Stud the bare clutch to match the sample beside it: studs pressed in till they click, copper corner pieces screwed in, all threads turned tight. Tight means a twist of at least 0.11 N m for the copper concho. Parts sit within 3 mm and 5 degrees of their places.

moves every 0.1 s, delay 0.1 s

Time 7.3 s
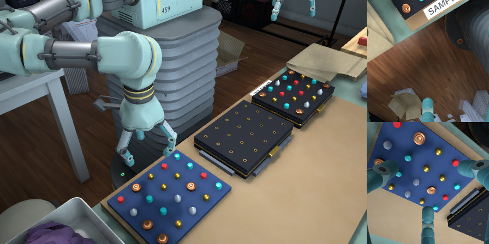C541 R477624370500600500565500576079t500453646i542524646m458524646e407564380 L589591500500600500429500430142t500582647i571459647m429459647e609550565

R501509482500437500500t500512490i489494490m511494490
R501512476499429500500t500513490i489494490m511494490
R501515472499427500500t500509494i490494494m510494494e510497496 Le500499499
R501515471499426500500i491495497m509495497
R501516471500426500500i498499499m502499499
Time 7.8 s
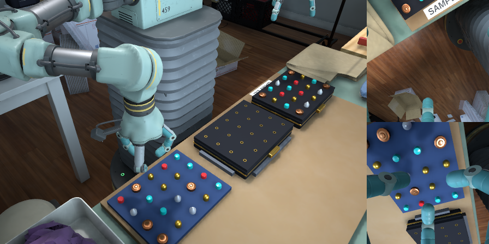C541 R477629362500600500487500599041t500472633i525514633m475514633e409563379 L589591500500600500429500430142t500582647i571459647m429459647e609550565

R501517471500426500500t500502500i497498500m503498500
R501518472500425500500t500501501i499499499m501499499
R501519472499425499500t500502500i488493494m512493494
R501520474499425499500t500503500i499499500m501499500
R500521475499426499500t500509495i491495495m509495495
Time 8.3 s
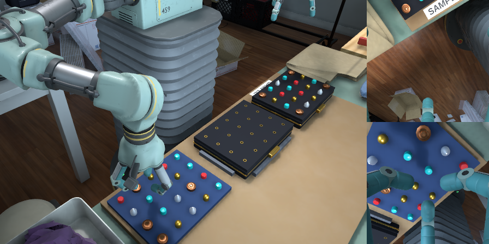C541 R477636350500600500409500542028t500474633i517510630m483510630e414564377 L589591500500600500429500430142t500582647i571459647m429459647e609549565

R500522478500426500500t500502500i504503503m496503503
R500522482500426500500e517501495
R500521486500425500500t500497502
R500519490499425499500i503501501m497501501
R500516494499425499500
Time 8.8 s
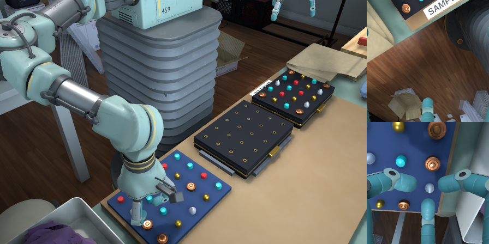C541 R477645342500600501415500447029t500477633i519512633m481512633e420565376 L589591500500600500429500430142t500582647i571459647m429459647e609550565

R500514497499426500500
R500511499500426500500
R500508500500429500500
R499505500500448500500
R499502501500469500500
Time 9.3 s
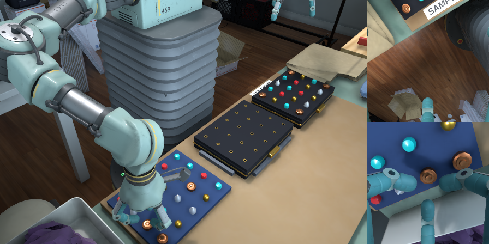C541 R478651341500600500497500400030t500477633i520511633m480511633e422565375 L589591500500600500429500430142t500582647i571459647m429459647e609550565

hold
hold
hold
hold
R499506501
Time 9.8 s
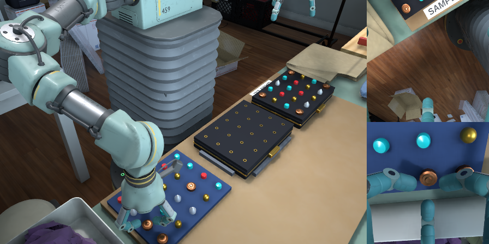C541 R477651341500600500516500401030t500477633i520511633m480511633e422565375 L589591500500600500429500430142t500582647i571459647m429459647e609550565

R499513500
R499516500
R499515500
R500511501
R500508502
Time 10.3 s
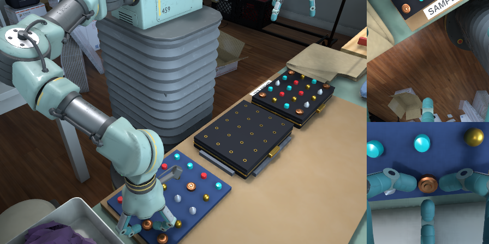C541 R477657340500600500516500401030t500477633i520511633m480511633e423568375 L589591500500600500429500430142t500582647i571459647m429459647e609550565

R500505501
R499504501
R499503501
R499502501
hold
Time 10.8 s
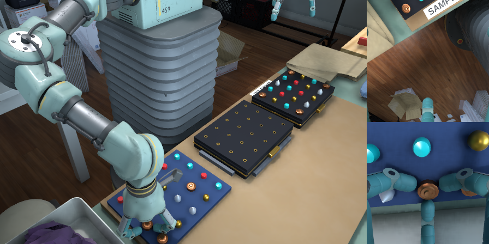C541 R477659340500600500516500401030t500477632i520511632m480511632e423569375 L589591500500600500429500430142t500582647i571459647m429459647e609549565

hold
Rt500505500i496498500m503498500
R499501501t500506500m504498500
Ri496498500
Rt500504500i496498500m504498500
Rt500498500i499500500m500501500
Rt500500499i497498498m503499498
Rt500502498i495497497m505497497
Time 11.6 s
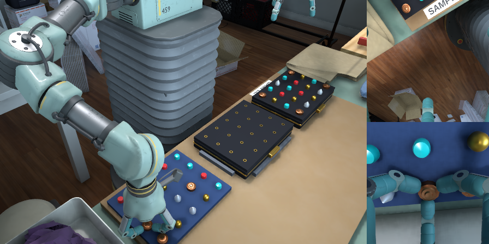C541 R478659341500600500516500401022t500481632i517510632m483510632e424569375 L589591500500600500429500430142t500582647i571459647m429459647e609550565

Rt500504497i494496496m507496496
Rt500504498
Ri494497497m506497497
hold
hold
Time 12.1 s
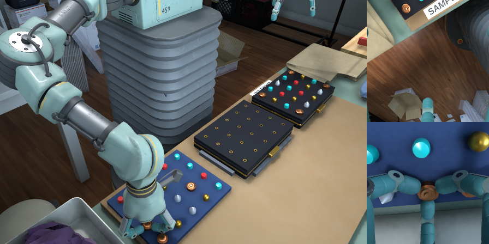C541 R477659340500600500516500401020t500482631i516509631m484509631e424569375 L589591500500600500429500430142t500582647i571459647m429459647e609550565

R499497501t500503499i495497498m504498498
R499495501t500502499i496498498
R499490501t500502500i496498499m503498499
R499484501
R500475502i497498499
R503467504
R515461514500497500500
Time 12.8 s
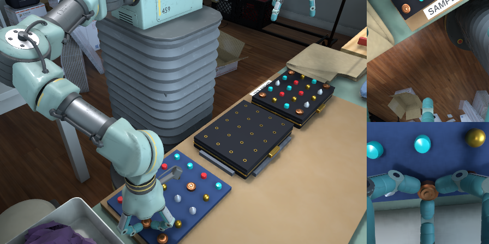C541 R477654341500600500516500401021t500482632i516509632m484509632e422566375 L589591500500600500429500430142t500582647i571459647m429459647e609550565

R528461525500494500500m503499499
R541470537500491500500t500502499
R550482544500490500500
R554492548500489500500e542495494
R556497550500490500500e546496495
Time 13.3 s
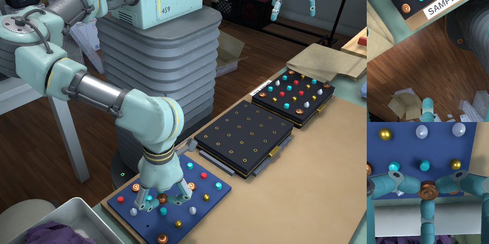C541 R491643351500600500525500403021t500482632i516509632m483509632e429561373 L589591500500600500429500430142t500582647i571459647m429459647e609549565

R556498550500489500500m502498498
R556498550500490500500
R556498550500489500500
R556499551500489500500
R556499551500489499500
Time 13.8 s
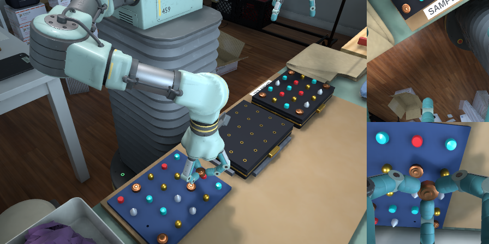C541 R514642370500600500538500408021t500482632i516509632m483509632e449561372 L589591500500600500429500430142t500582647i571459647m429459647e609550565

R556499551500490499500
R556499550501490499500
R556499550501490500500
R556499550500489500500
R556498550500489499500
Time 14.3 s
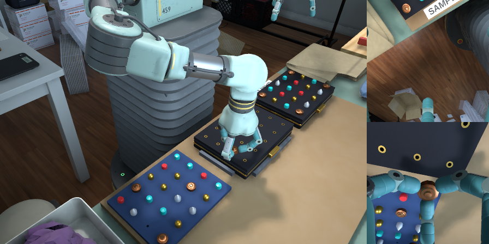C541 R537643388500600500551500414021t500482632i516509632m483509632e473562377 L589591500500600500429500430142t500582647i571459647m429459647e609549565

R556498550500489499500
R555498549500489499500
R552499547500489500500
R548499544500490500500
R542499539500490499500
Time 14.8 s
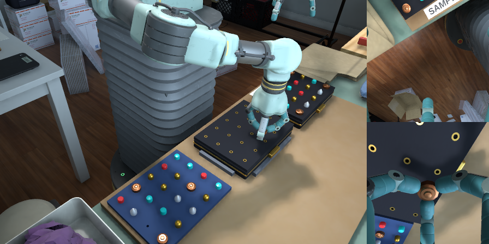C541 R559643407500600500563500423021t500482632i516509632m483509632e497563388 L589591500500600500429500430142t500582647i571459647m429459647e609549565

R537499534500490499500
R531499528500489499500
R526499523500489499500
R520500518500489499500
R514500514500490499500
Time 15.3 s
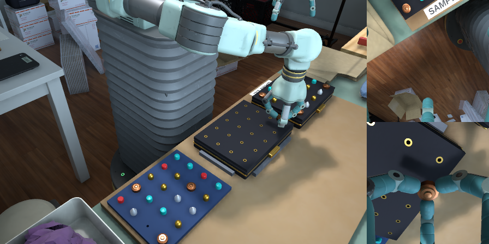C541 R574643418500600500574500432021t500482632i516509632m483509632e510564399 L589591500500600500429500430142t500582647i571459647m429459647e609549565

R508500509
R503499505500496500500
hold
hold
hold
